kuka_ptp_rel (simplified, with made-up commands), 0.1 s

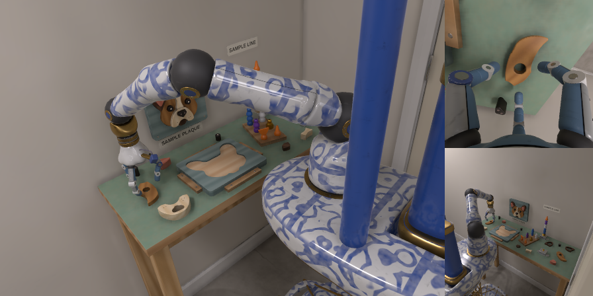R joints -53 61 -41 73 41 62 -65, 553 291 38, -1 0 -100, 31 95 -1, 73, tips 0 -45 146, 38 22 146, -39 22 146. Torso joints 579. Base. Camera -245 599 622, 66 -54 -52, -68 -72 -12

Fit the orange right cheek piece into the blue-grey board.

PTP_REL {A1 0.24, A2 0.55, A3 0.24, A4 -0.48, A5 0.10, A6 -0.16, A7 0.10}
GRIP(73.5)
